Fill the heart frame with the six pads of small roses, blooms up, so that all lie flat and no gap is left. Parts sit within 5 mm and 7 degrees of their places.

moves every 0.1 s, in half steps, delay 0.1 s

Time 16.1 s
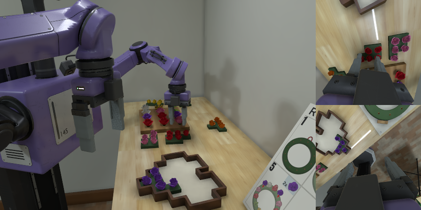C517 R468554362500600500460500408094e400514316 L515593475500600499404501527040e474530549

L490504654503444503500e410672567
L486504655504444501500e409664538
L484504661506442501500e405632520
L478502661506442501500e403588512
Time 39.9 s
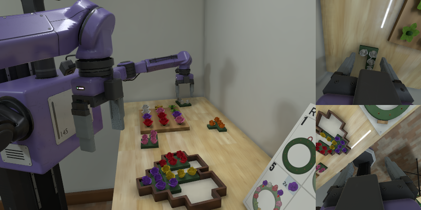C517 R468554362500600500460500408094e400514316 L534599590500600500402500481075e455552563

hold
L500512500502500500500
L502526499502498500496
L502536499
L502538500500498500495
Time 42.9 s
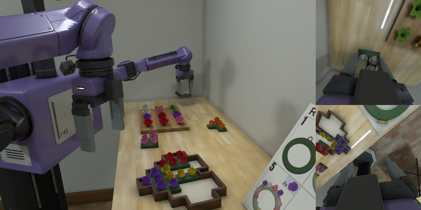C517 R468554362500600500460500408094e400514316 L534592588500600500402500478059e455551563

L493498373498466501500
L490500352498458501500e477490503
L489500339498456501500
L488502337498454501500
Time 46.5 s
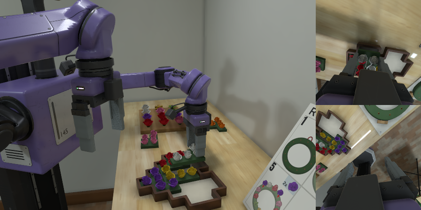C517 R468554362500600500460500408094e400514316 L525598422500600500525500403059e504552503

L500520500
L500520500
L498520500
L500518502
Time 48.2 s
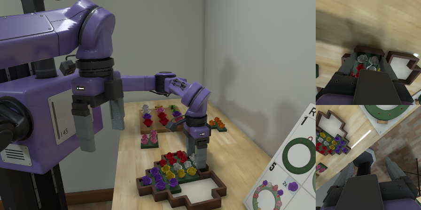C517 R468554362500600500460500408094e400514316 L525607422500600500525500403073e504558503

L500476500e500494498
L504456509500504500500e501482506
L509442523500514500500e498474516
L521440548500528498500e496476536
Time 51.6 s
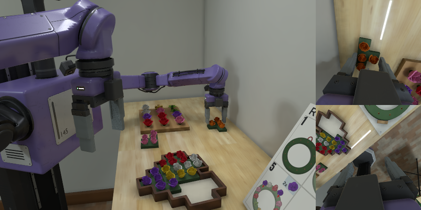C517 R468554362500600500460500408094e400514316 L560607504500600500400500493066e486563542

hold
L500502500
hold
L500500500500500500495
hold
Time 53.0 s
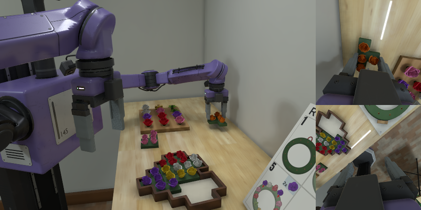C517 R468554362500600500460500408094e400514316 L560600504501600500400501493060e486562542

L490448475
L478474447500498502500
L468490420498496500500
L456496393500494500500e515498481
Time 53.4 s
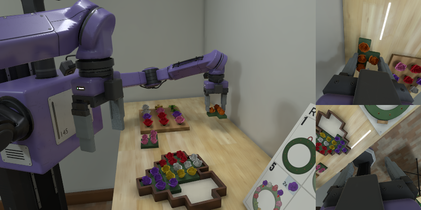C517 R468554362500600500460500408094e400514316 L558591498500600500400500492060e488558541

L448500374500494500500e524500469
L444500365500494502500e531500458
L442500363498494501500e535498449
L442498363498494501500e537496441
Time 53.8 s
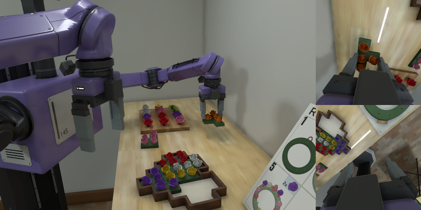C517 R468555362500600500460500408094e400514316 L548591476501600500401501488060e492558536

L442498363498494500500e536494437
L442500363500494500500e536490428
L443500361500494500500e537488416
L443500361500494500500e532492411
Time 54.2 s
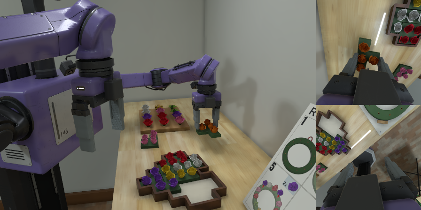C517 R468554362500600500460500408094e400514316 L538591451501600500401501484060e498557524

L442500363498494500500e529488404
L442498363498494500500e522486398
L442500363498494500500e518486391
L443498361498494500500e509490385
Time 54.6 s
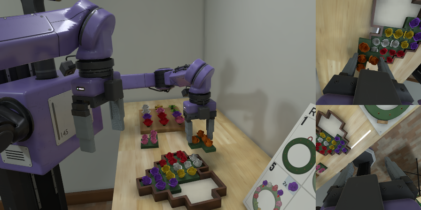C517 R468555362500600500460500408094e400515316 L527591426501600501402501480060e504554507

L444500363498494500500e499488383
L445500368498494500500e491492383
L448500374498494500500e482492387
L456500393e478492402
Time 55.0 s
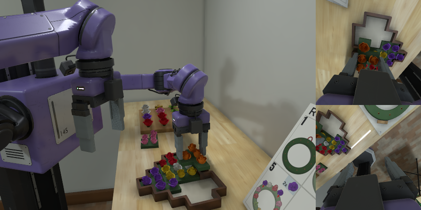C517 R468554362500600500460500408094e400514315 L517591401500600501403501477060e504551485

L467502416498498500500e478496421
L480506448498498500500
L490514473
L498522489
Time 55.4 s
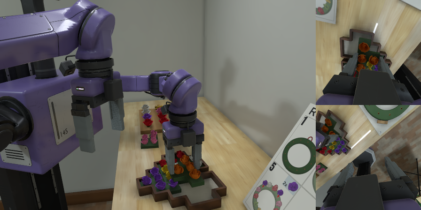C517 R468555361500600500460500408094e400514316 L511592387501600501403501475060e500550469

L501524496
L502520500
L500512500
hold
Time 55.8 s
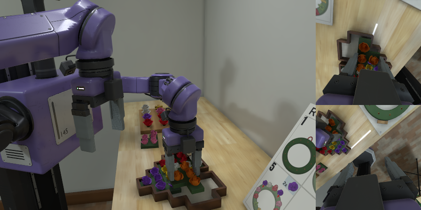C517 R468554362500600500460500408094e400514316 L511595386500600500403500475060e500552468

L500502500
hold
hold
L500508502
L500518502
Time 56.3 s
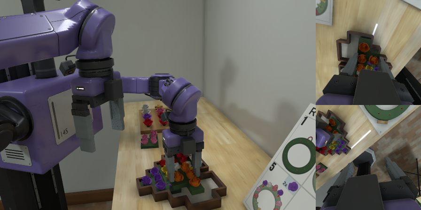C517 R468554362500600500460500408094e400514316 L511596386501600500403501475060e500553468

L500524502
L500524500e500520502
L500520500e500518502
L500518500e500516502
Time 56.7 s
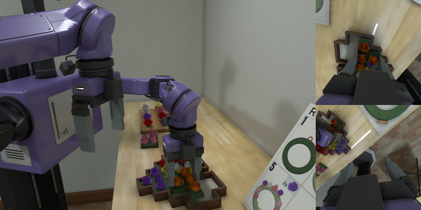C517 R468554362500600500460500408094e400514316 L511600386500600500403500475060e500555469

L500518500e500512502
L500520500e499514504
L500518500
L500518500
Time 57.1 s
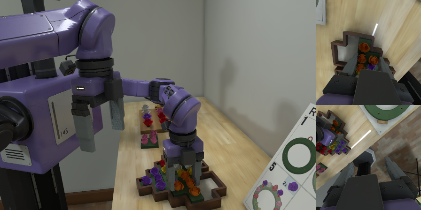C517 R468554362500600500460500408094e400514316 L511604386500600500403500475060e500558469

L500516500
L498514500
L498510500
hold
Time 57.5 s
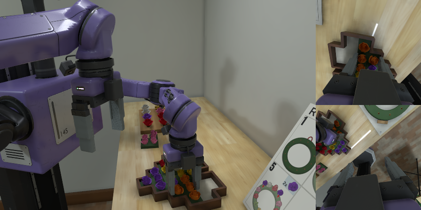C517 R468554362500600500460500408094e400514315 L511606386500600500403500475060e500559469

L500502500
hold
hold
L500502502500500500513
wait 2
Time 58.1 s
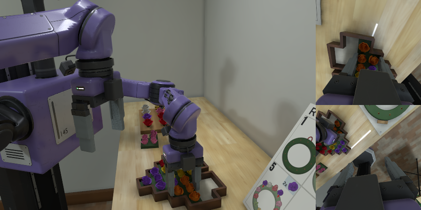C517 R468554362500600500460500408094e400514315 L511607386500600500403500475072e500560469

hold
R501502506500498500495 L501484502
R502506517 L503458505
R504516542498494500492 L509424521500496500500e508458518
R507528572498492500500 L516396545500492502500e513442538
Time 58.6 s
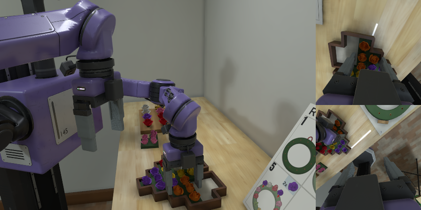C517 R469555363500600500461500408089e400514316 L511604386500600500403500475073e500558469

R511538601498488500496e558470532 L530394579500486502500e519442568
R513546625500486500500e574468544 L545414614500480500500e521452600
R513542610502486499500e571482540 L544450609500480500500
R508526568e552500516 L528476571
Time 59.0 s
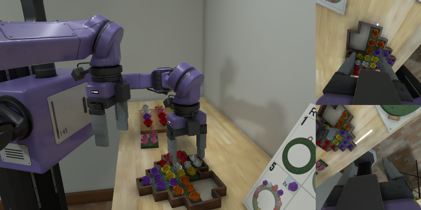C517 R470561378500600499467499406081e410509321 L516587398500600499405500467073e503548480

R502510525502496499500e530520495
R501512523502496500495e531514501 L508500525504496501500
R505528563502492500500e554494531 L530500573502486500500
R514542612500486500500e582478563 L552500628502478500500
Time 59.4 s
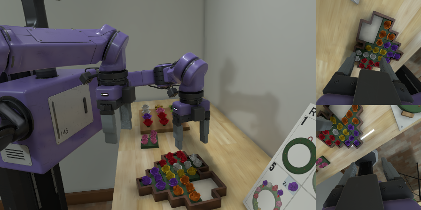C517 R471565387500600500471500404076e418510323 L519584408500600499408500462073e505547489

R517552642500484500500e597480585 L563500659500474502500
R516554646500482500500e598488598 L562502661500474502500
R514556639502482499500e594498605 L562500655500472502500
R514554639502482499500e588508612 L558500652502472500500
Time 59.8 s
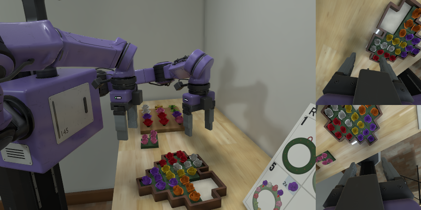C517 R474573410499600499480498402076e434506337 L530584433500600499414500449073e503548510

R515554641502482499500e581516616 L559500650502474500500
R515556643502482499500e573524622 L553500638502476500500
R515556641502482499500e563532624 L545500614502480500500
R514556637502484499500e552540626 L530500579502486500500
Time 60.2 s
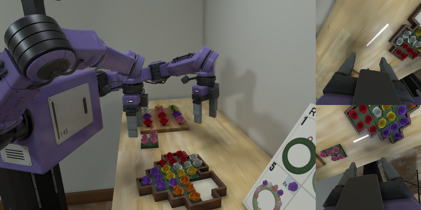C517 R477583435499600499491499400076e449508359 L540584460500600499424499435073e496549528

R513558633502484499500e547556620 L519500548502492500500
R512556620502486499500e537560610 L511500523
R511552601502488499500e526558590
R509542572502490499500e519554566 L500500500
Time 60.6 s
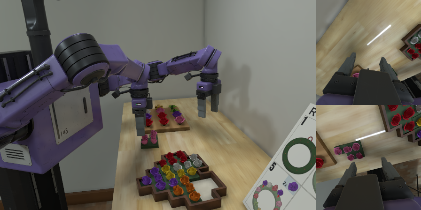C517 R479594459499600499501499400076e458517381 L545584471500600500428499430073e493549534

R506526543e514542534
R503512521e511530513
R502504509
R501502502
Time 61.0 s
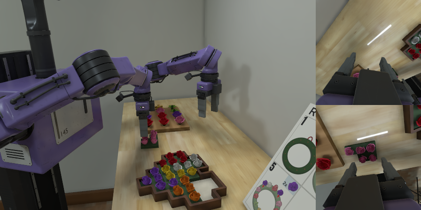C517 R480599469499600499505499400076e461525390 L545584471500600500428500430073e493549534

hold
hold
R500512500
R500526500500502498496
R500536500
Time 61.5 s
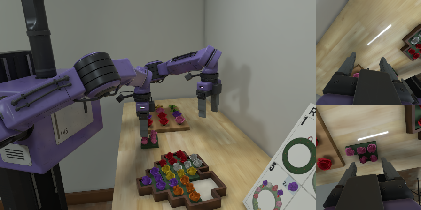C517 R481600469500600500505500400076e461526390 L545584471500600500428500430073e493549534

R500536500
R500530500502500500497e509522498
R500522500502500500495e509524496
R500514498500500500497e507520496
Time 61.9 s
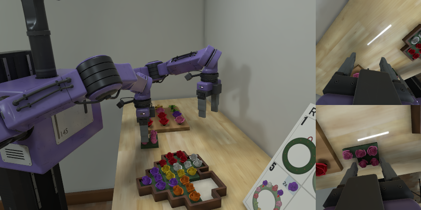C517 R481606469500600500505500400069e462528391 L545584471500600500428500430073e493549534

R500508498
hold
hold
hold
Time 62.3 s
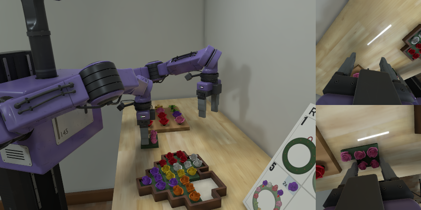C517 R481608469500600500505500400066e463531390 L545584471500600500428500430073e493550534

R500500500500500500495
hold
R500500500500500500495
hold
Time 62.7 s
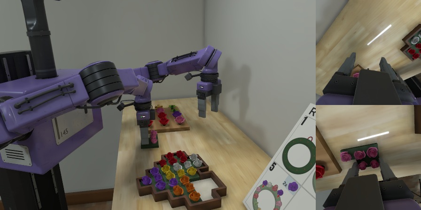C517 R481608469500600500505500400061e463531390 L545584471500600500428500430073e493550534

R500500500500500500495
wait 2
R500480500502500500505
R500456500
R498428500e490468489
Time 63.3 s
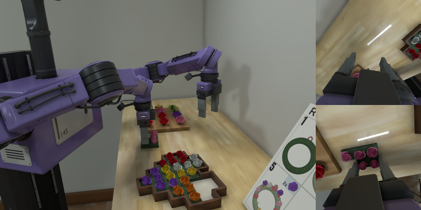C517 R481608469500600500505500400060e463531390 L545584471500600500428500430073e493550534

R499414498500498500500e488464491
R503426495500492500500e492474490
R509448488500484502500
R519474474500466502500
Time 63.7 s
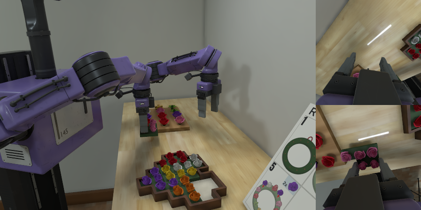C517 R481594469501600501506501400060e461525388 L545584471500600500428500430073e493550534

R529488458500448500500
R538498443498428500500e519536447 L500500500
R544500435498416500500e520548441
R547502431500410500500e518552441
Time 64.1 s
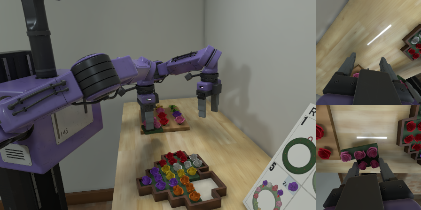C517 R485591462500600501535501406060e463527381 L545584471500600500428500430073e493550534

R550502430500408500500e512548441
R550500430500408500500e509550445
R548500429499408498500e506552448
R548500429499408498500e503552451
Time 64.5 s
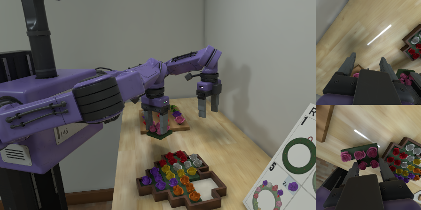C517 R494591450499600501580501440060e466536370 L545584471500600500428500430073e493550534

R548502429499408498500e501552455
R550500430500408500500e500548465
R549500432500408500500e497544468
R549500432500406500500e496544472
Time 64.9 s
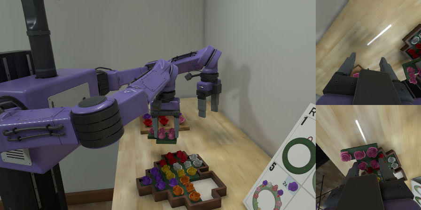C517 R503591437500600501600500494060e466546362 L545584471500600500428500430073e493549534

R547500431499406498500e496544472
R548500429499408498500e495542478
R548502429499408498500e494544482
R548502429500408500500e495544488
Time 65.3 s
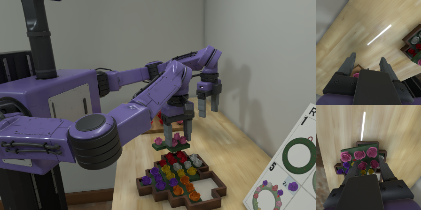C517 R512591424500600501586500551060e465554357 L545584471500600500428500430073e493550534

R550502430500408500500e494536490
R550500430500408500500e495516488
R549500432500408498500e495502486
R547500433500410498500e496500489
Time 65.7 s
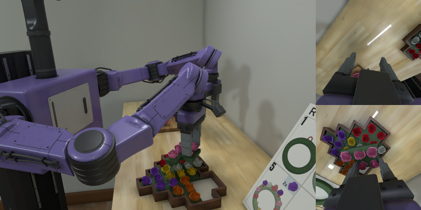C517 R521591411499600501544500590060e464560355 L545584471500600500428500430073e493550534

R544500437500414498500e498496491
R538500445499428498500e499504498
R529500458499444498500e499496496
R517506473500464500500e499502498
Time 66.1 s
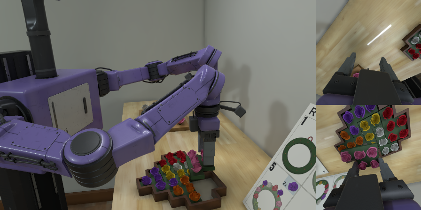C517 R529591400500600501492499600060e463560353 L545584471500600500428500430073e493549534

R510514486500480500500e499498496
R503522495500490500500
R502524499
R500520500
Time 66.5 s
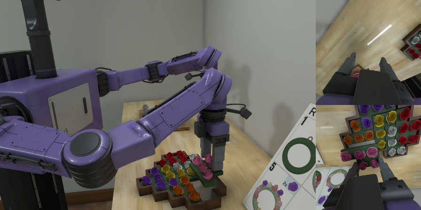C517 R532593396500600500475500597060e463560353 L545584471500600500428500430073e493550534

R500512500
hold
R498502500
hold
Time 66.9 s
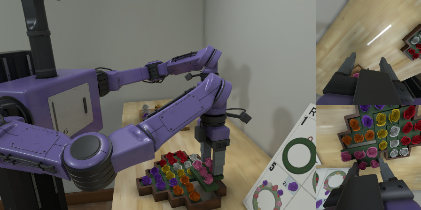C517 R532596396500600500474500597060e463562352 L545584471500600500428500430073e493550534

hold
R500500500
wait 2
R500506502
R500514502
R500520502
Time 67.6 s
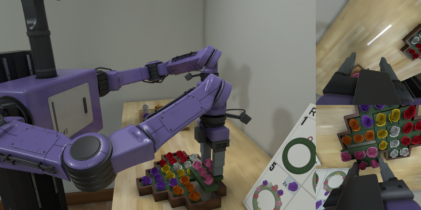C517 R532597396500600500474500597060e463562352 L545584471500600500428500430073e493550534

R500520500
R500520500
R500520500
R500520500
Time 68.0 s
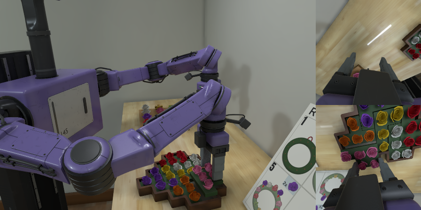C517 R532601396500600500474500597060e463564352 L545584471500600500428500430073e493550534

R500518500e496518501
R498518500
R500518500
R500516500
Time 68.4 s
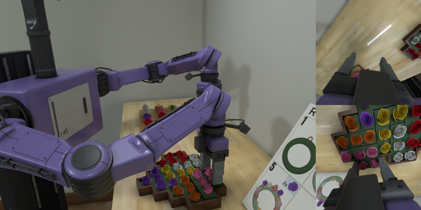C517 R532604396500600500474500597060e462567353 L545584471500600500428500430073e493550534

R500514500
R500510500
R500506500
R500504500
